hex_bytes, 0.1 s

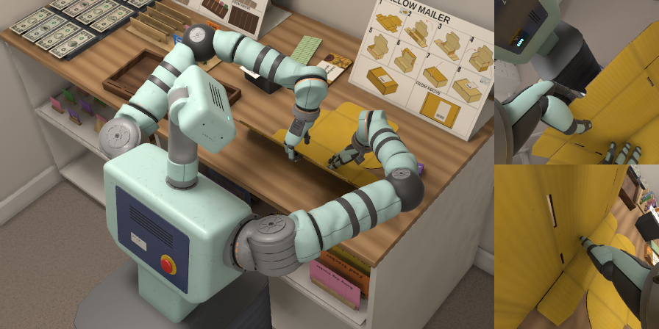R 181 1410 1277, 23 95 -21, -71 31 64, 24, tips 46 88 63, 22 117 85, 4 130 84. L 38 1263 1246, 24 93 28, 62 -37 69, 30, tips 13 -18 105, 18 -60 105, 3 -61 105. Base. Camera 2230, -6 72 69, 100 8 0

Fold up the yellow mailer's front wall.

8058007FC800800800C0B80080080080A8157ED8008008007FB7368487A27FD802A3F800800800800800800800800800800800800
